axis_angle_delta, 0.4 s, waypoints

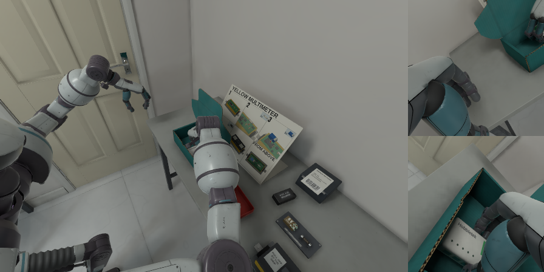R 755 173 836, 21 -4 -98, -5 100 -5, 52, tips 22 20 153, 30 93 154, 6 93 154. L 547 476 964, 0 0 -100, -100 0 0, 47, tips 22 -24 153, 30 -91 155, 6 -91 154. Base. Camera 461 -401 1516, 35 64 -68, 88 -47 1

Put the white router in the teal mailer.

right position: 0.0 0.0 -1.3; rotation: 0.29 -0.96 0.03 0.1; gripper: 3.8; thumb: 0.3 2.3 -0.4; index: -0.1 -1.3 -0.2; middle: 0.0 -0.8 -0.2
left position: -0.1 0.0 0.0; gripper: 4.7; thumb: 0.0 0.0 0.0; index: 0.0 0.0 0.0; middle: 0.0 0.0 0.0
